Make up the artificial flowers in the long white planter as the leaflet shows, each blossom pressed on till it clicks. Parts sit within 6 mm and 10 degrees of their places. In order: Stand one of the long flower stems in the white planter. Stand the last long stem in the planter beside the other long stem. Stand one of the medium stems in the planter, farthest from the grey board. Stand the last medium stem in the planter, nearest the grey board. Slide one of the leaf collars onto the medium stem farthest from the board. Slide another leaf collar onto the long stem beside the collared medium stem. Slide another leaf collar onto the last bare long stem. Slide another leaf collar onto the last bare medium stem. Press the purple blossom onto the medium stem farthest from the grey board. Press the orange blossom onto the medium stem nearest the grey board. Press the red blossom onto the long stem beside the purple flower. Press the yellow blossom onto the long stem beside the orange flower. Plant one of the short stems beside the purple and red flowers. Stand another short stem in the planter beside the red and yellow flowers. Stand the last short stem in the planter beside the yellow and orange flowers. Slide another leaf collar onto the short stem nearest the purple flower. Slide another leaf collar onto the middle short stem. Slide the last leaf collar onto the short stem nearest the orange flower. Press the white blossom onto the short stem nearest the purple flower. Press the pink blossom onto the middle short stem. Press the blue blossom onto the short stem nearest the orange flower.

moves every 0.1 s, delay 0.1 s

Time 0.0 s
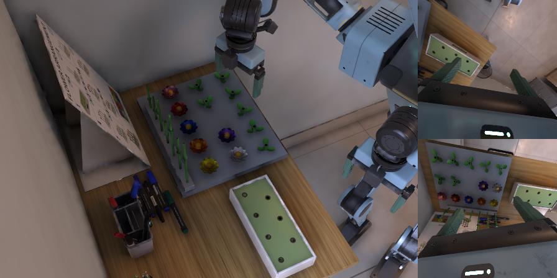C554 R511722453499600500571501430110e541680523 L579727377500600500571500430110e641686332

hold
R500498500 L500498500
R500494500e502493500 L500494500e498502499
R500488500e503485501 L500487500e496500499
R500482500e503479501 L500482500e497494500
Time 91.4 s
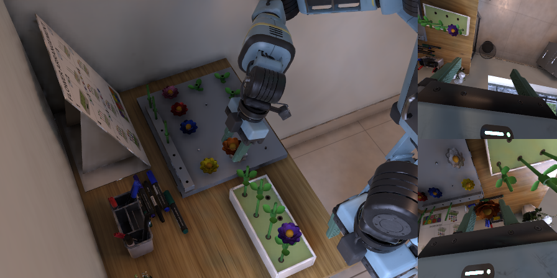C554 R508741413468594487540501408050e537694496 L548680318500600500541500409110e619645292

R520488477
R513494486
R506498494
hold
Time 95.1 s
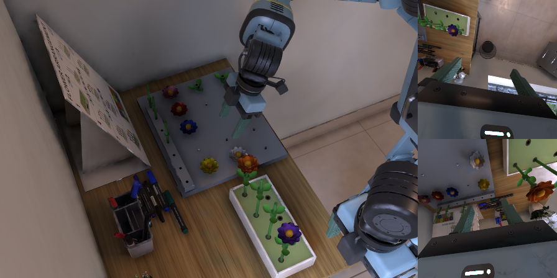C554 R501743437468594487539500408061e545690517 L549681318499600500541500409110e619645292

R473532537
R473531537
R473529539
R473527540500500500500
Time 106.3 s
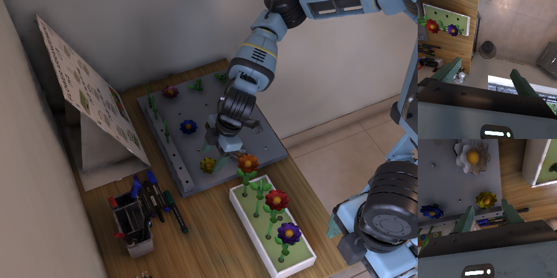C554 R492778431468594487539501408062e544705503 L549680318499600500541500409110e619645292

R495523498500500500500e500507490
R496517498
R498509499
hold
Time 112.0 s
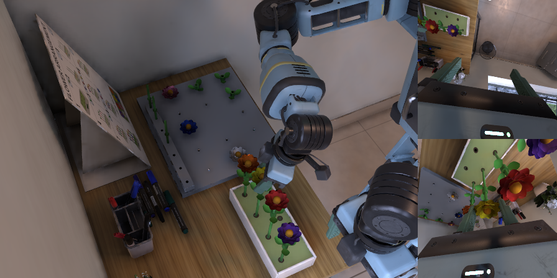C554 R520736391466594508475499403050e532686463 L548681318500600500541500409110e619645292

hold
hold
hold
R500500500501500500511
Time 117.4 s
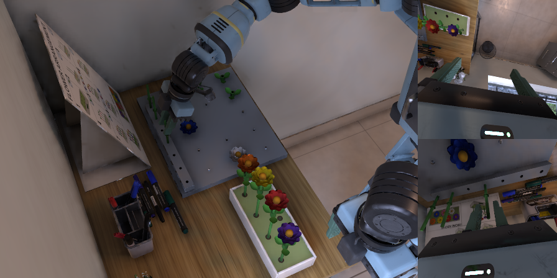C554 R461766451464592485539501408026e539691504 L548681318499600500541500409110e619645292

R500501500500500500474
hold
hold
hold
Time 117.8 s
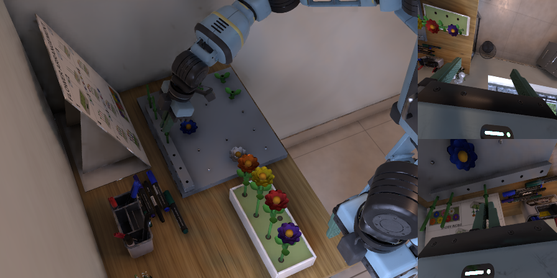C554 R461766451464592485539501408006e539691504 L548681318499600500541500409110e619645292

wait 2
R500496500
R500489500
R499479500
R500470500
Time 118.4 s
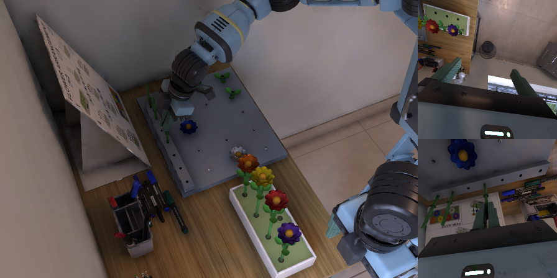C554 R461763451464592485539501408006e539689505 L548681318499600500541500409110e619645292

R506464497e500482511
R516465492e502481513
R529471486
R540478480
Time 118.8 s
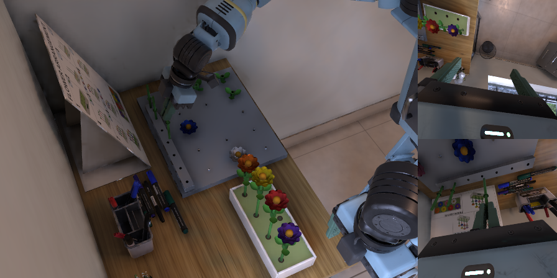C554 R466748449463592485539501408006e540682511 L548680318500600500541500409110e619644292

R547488478500499499500
R549494479
R550498479
R551502479
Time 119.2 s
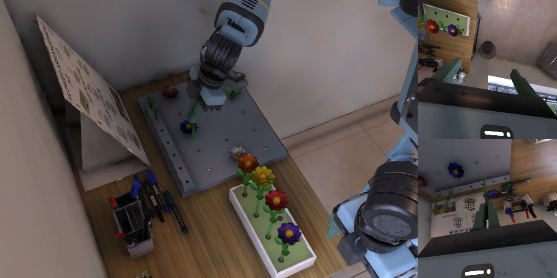C554 R486743439463592485540501408006e542681515 L548681318500600500541500409110e619645292

R551504478e498503497
R550505477499500499500e496504491
R548505474e494507485
R546504471e491510477
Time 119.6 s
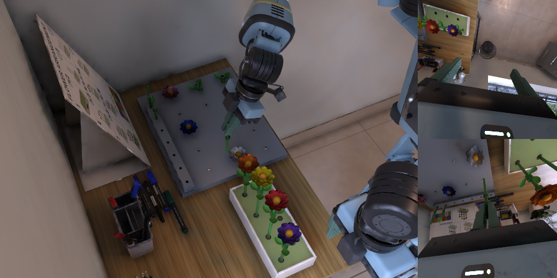C554 R508744429463592485540500408006e540684511 L549680318500600500541500409110e619644292

R544504468e489512470
R541504465e488513463
R537502461e488512456
R535503459e490513450
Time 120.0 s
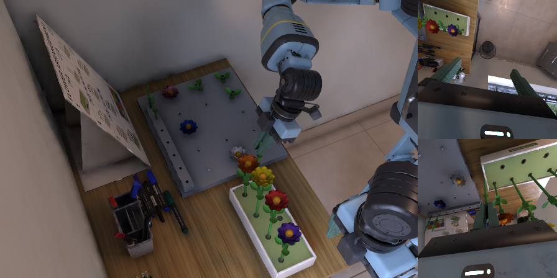C554 R526746414464592484540500408006e535689495 L548680318499600500541500409110e619645292

R530502455e493512446
R526502452e497511444
R521503450e501509444
R516504448e505507445
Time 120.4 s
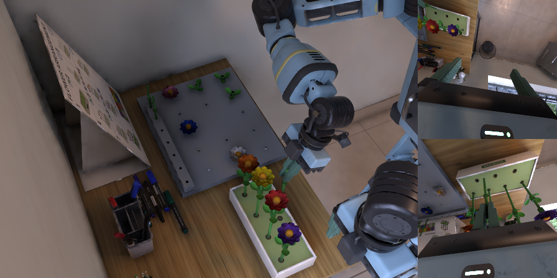C554 R539747393464592484540500408006e533694471 L548680318499600500541500409110e619645292

R510503453
R506502462
R502501476
R500500490
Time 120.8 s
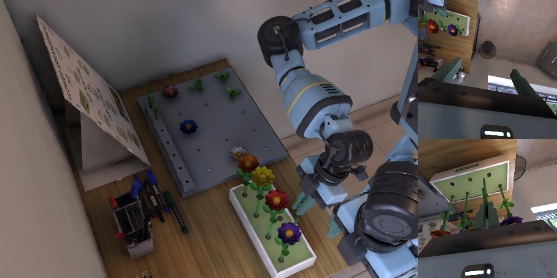C554 R542748374464592485540500408006e536695454 L548681318500600500541500409110e619645292

hold
hold
hold
R500509500
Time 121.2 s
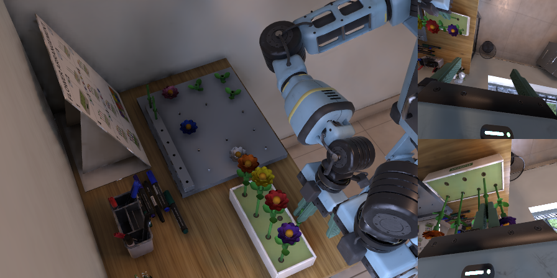C554 R542748373464592484540500408006e536695454 L548681318499600500541500409110e619645292

R500518499501500501500
R500519499
R500515500
R500509500
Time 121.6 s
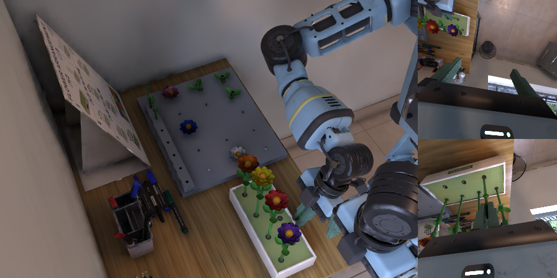C554 R542755373463592485540501408006e538699454 L548681318500600500541500409110e619645292

R500503500
hold
hold
R500509500
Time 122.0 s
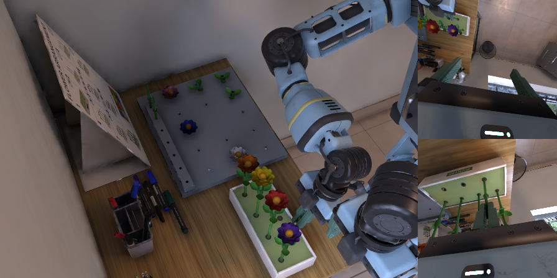C554 R542756373463592485540501408006e538700454 L548680318499600500541500409110e619645292

R500518500e502505500
R500518500
R500512500
R500506501
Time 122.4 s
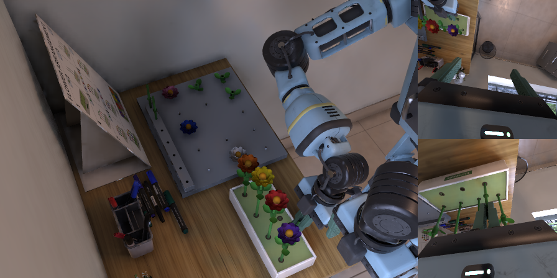C554 R542763373463592485540501408006e539702454 L548681318500600500541500409110e619645292

hold
hold
R500500500500501500520
hold
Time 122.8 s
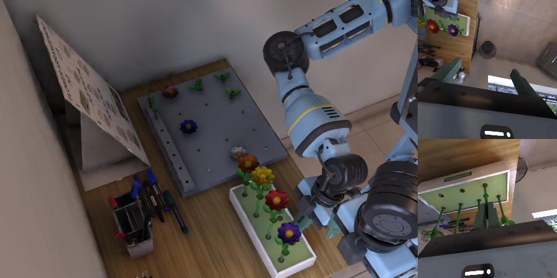C554 R542764373463592485539501408006e539702454 L548680318499600500541500409110e619645292

R500500500500500500500
hold
R502499501
R510490504
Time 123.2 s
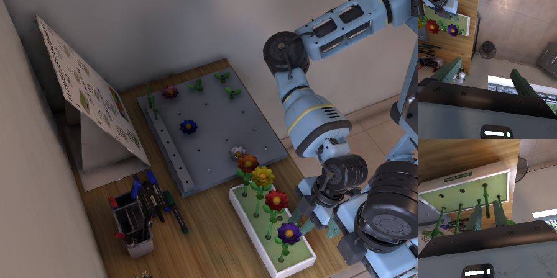C554 R543763373463592485539501408026e539702454 L548681318499600500541500409110e619645292

R517481510
R514476521
R506476531
R493481539e489486536
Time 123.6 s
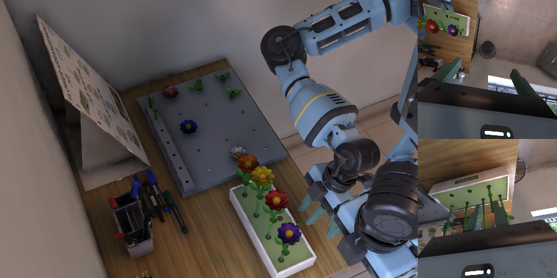C554 R548754382463591484539500408026e537700460 L549681318499600500541501409110e619645292

R483488545e489485547
R475493546e493486553
R471497545
R467498542
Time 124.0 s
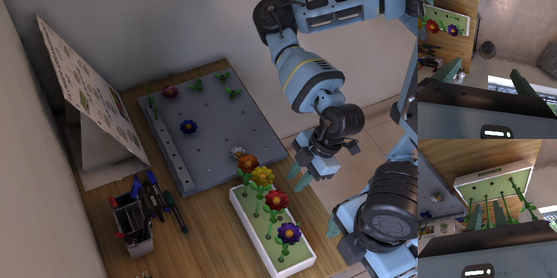C554 R538750401463592484539500408026e534694482 L548680318499600500541500409110e619645292

R466502540
R464504539
R463506538e510487542
R462507537
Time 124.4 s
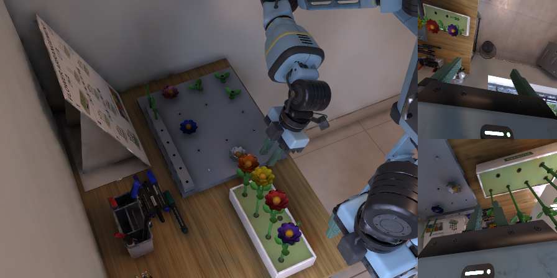C554 R523752419463592485539501408026e538689503 L548681318499600500541500409110e619645292

R462507536
R463507537
R463506537
R463504538
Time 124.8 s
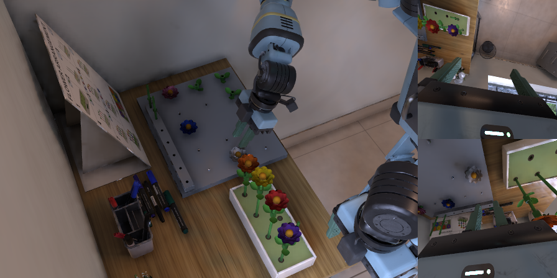C554 R507754436463592485539501408026e544685517 L548681318499600500541500409110e619645292

R464504539e512489521
R465504540
R465502540
R465504540
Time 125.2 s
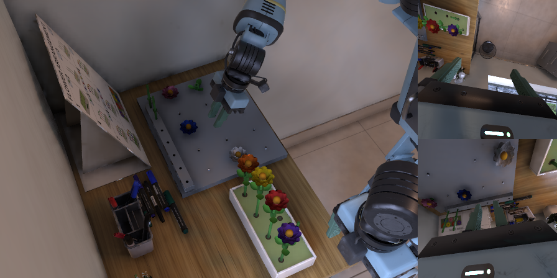C554 R492756454463592485540501408026e549682525 L549681318499600500541500409110e619645292

R464503539
R462504537
R460506534
R457508529
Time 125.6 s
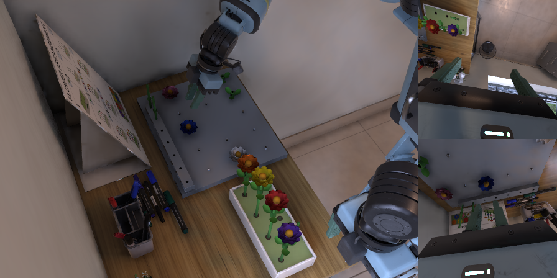C554 R475758470464592485540500408026e550682526 L549680318499600500541500409110e619645292

R456509522e486505481
R463510511
R472508501
R485504498
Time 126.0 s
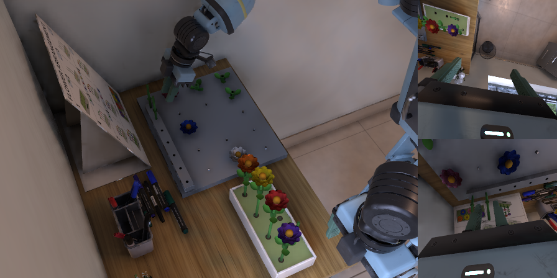C554 R459762476464592485540500408026e544685517 L548681318500600500541500409110e619645292

hold
hold
hold
R492505496
